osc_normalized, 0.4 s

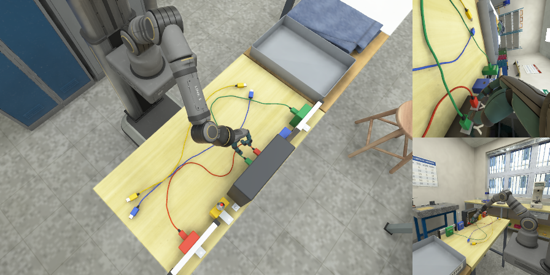R 604 -17 899, 55 0 -83, 7 100 5, 19, tips 13 17 104, 13 61 105, 6 37 57. Base. Camera 682 -330 1695, -24 29 -93, 73 68 2

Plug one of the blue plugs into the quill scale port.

[-0.173, 0.295, 0.048, 0.282, 0.505, -0.336, 0.51, 0.000, 0.009, 0.001, -0.007, 0.004, 0.001, 0.000, -0.001, 0.033, 0.000, 0.000, 0.000]
